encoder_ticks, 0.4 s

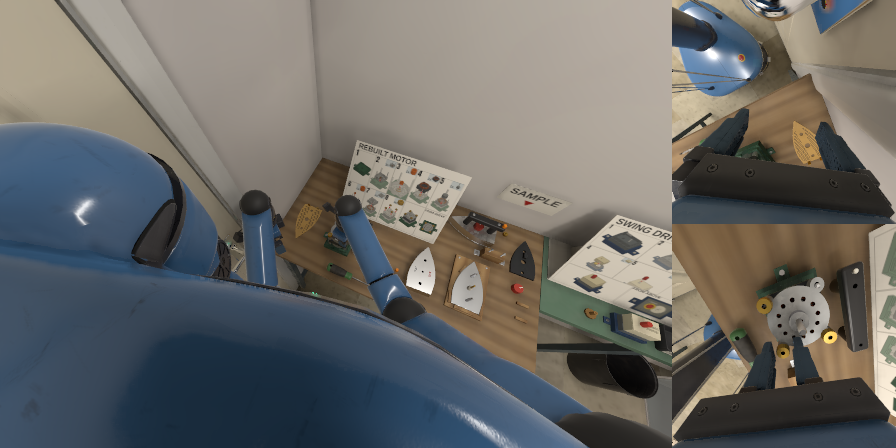R joints -47 22 73 0 -95 146, 414 139 105, -1 0 -100, 99 -16 -1, 27. L joints 32 -14 125 0 -111 -70, 299 351 157, 1 0 -100, 61 79 0, 94. Torso joints 817. Base. Camera 88 27 903, 41 19 -89, 42 -91 0
1517,2295,2883,2050,962,3707,27,2413,1885,3474,2052,787,1256,94,817,0,0,2048

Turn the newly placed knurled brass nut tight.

1515,2295,2883,2045,961,3081,27,2413,1886,3474,2052,787,1256,94,817,0,0,2048
